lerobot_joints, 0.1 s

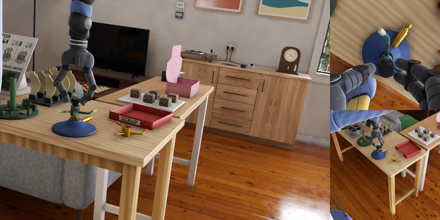R joints 5 103 -37 120 -56 -3 -126, 423 -662 122, 0 1 -100, -49 -87 -1, 36, tips 0 -30 177, 15 29 178, -15 28 178. Torso joints 806. Base. Camera -625 -102 431, 70 -67 -26, -66 -74 12
{"j1.pos": 5.2, "j2.pos": 103.3, "j3.pos": -36.5, "j4.pos": 120.3, "j5.pos": -56.4, "j6.pos": -3.3, "j7.pos": -126.4, "grip.pos": 23, "thumb_x.pos": 0.0, "thumb_y.pos": -29.7, "thumb_z.pos": 176.7, "index_x.pos": 15.2, "index_y.pos": 28.6, "index_z.pos": 178.1, "middle_x.pos": -15.2, "middle_y.pos": 28.3, "middle_z.pos": 178.4, "t1.pos": 805.6, "forward.pos": 0.0, "left.pos": 0.0, "turn_left.pos": 0.0}

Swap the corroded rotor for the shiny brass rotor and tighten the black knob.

{"j1.pos": 6.7, "j2.pos": 102.8, "j3.pos": -37.5, "j4.pos": 120.1, "j5.pos": -56.9, "j6.pos": -3.4, "j7.pos": -103.8, "grip.pos": 23, "thumb_x.pos": 0.0, "thumb_y.pos": -29.8, "thumb_z.pos": 176.7, "index_x.pos": 15.2, "index_y.pos": 28.1, "index_z.pos": 178.0, "middle_x.pos": -15.2, "middle_y.pos": 28.6, "middle_z.pos": 178.5, "t1.pos": 805.5, "forward.pos": 0.1, "left.pos": -0.1, "turn_left.pos": 0.0}
